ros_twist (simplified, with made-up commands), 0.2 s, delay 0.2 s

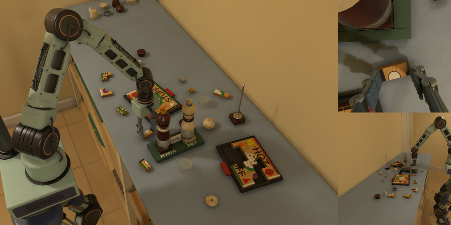R 438 109 31, 0 0 -100, -97 -24 0, 50. Base. Camera 97 -806 1135, 30 63 -72, 90 -43 0

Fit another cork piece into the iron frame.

twist: {linear: {x: 0.108, y: 0.035, z: 0.115}, angular: {x: -0.10, y: 0.11, z: 0.44}}
gripper: {position: 0.046}
cmd_vel: {linear: {x: 0.000, y: 0.000}, angular: {z: 0.00}}
